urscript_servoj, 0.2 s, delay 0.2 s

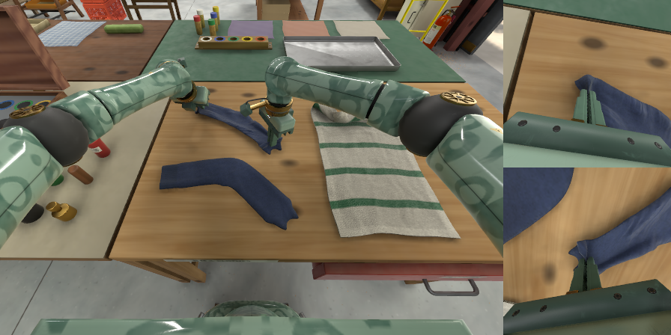R joints 91 12 -90 64 113 -99 -33, 598 -63 824, 0 3 -100, 90 44 1, 3. L joints 88 18 -87 46 79 -56 43, 772 186 825, 57 -7 -82, -13 -99 -1, 3. Torso joints 247. Base. Head 0 54. Camera 179 0 1270, 58 0 -81, 0 -100 0
servoj([1.5907, 0.2089, -1.5622, 1.1185, 1.9643, -1.7321, -0.5836]) # right
rq_move(248) # right
servoj([1.5310, 0.3168, -1.5182, 0.8095, 1.3859, -0.9707, 0.7562]) # left
rq_move(247) # left
set_torso([0.247])
set_base([0.000, 0.000, 0.0000])
set_head([0.0012, 0.9512])

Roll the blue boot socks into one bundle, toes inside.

servoj([1.7194, 0.3047, -1.5843, 1.3392, 2.1082, -1.8215, -0.4728]) # right
rq_move(255) # right
servoj([1.6538, 0.4865, -1.5706, 1.2068, 1.4162, -1.2039, 1.1021]) # left
rq_move(254) # left
set_head([0.0024, 0.9512])
